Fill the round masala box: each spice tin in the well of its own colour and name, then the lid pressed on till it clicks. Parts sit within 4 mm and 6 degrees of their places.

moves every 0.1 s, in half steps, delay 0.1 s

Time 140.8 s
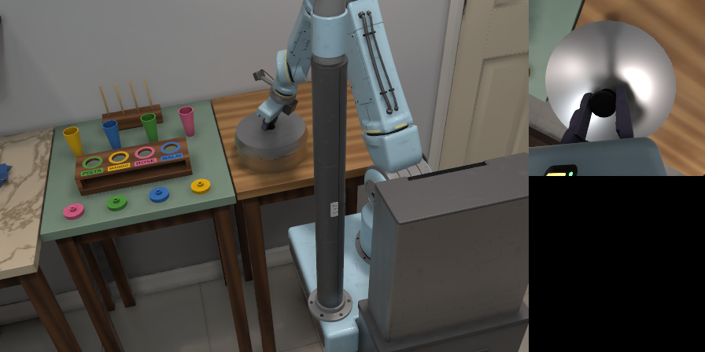C538 R491708571468592523557500582033e535597517

R500516500
R500516500
R500516498
R498524500
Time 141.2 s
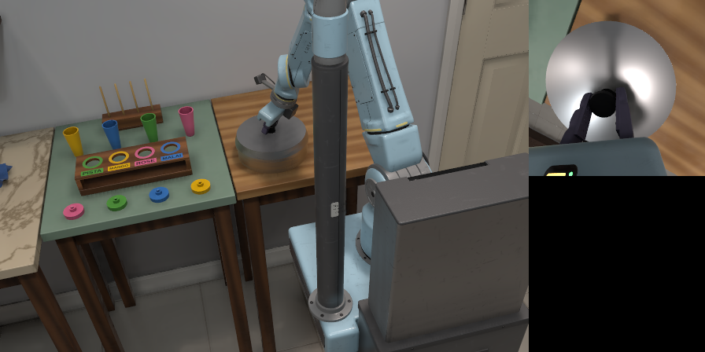C538 R491711571467592523557500582033e536599520

R500532500
hold
R498528500
hold
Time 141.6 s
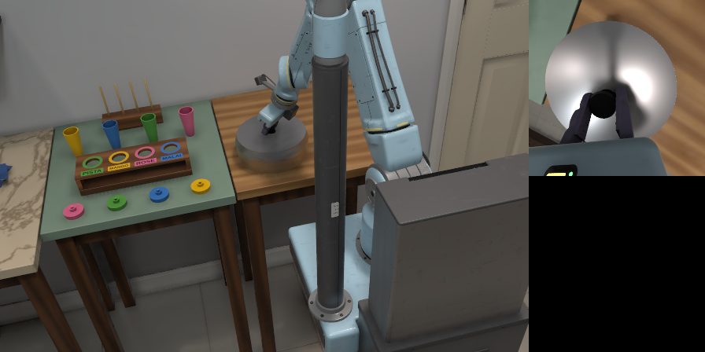C538 R491712571466591523558500582033e537599521

hold
R500516500
R500506500
R498500500
R498496500
